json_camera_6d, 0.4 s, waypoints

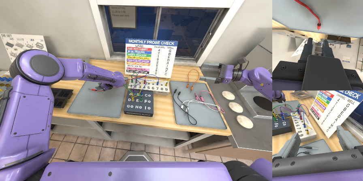R 413 -114 565, -81 -23 54, 46 -82 33, 94. L -273 -32 681, -78 17 60, -30 75 -59, 27. Base. Head 0 52. Camera 595, 0 -62 -78
{"right": {"position": [0.413, -0.114, 0.565], "rotation": [-0.371, -0.519, -0.770, 0.460, -0.823, 0.333], "gripper": 0.094}, "left": {"position": [-0.273, -0.032, 0.681], "rotation": [0.550, 0.643, 0.533, -0.300, 0.748, -0.592], "gripper": 0.027}, "base": [0.000, 0.000, 0.000], "head": [-0.001, 0.899]}

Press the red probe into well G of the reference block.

{"right": {"position": [0.413, -0.114, 0.564], "rotation": [-0.371, -0.519, -0.770, 0.460, -0.823, 0.333], "gripper": 0.094}, "left": {"position": [-0.318, -0.026, 0.713], "rotation": [0.552, 0.636, 0.539, -0.297, 0.754, -0.586], "gripper": 0.027}, "base": [0.000, 0.000, 0.001], "head": [-0.001, 0.897]}
